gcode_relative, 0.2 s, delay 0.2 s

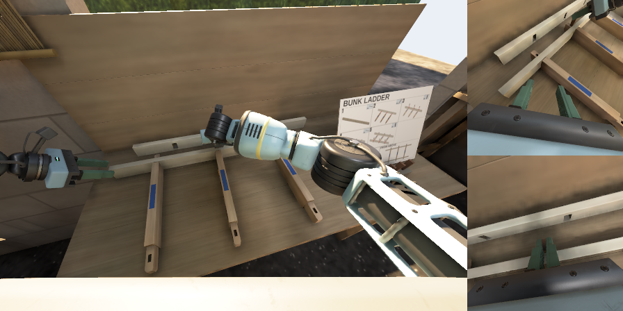R 671 73 89, 63 15 -76, 24 -97 0, 7. L 475 394 144, 49 -51 -71, -71 -70 1, 46. Base. Head 0 48. Camera 183 0 529, 67 0 -74, 0 -100 0

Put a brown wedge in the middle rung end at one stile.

T1 G91 G1 X-0.4 Y0.7 Z4.0 A0.0 B0.0 C0.0 S0.0
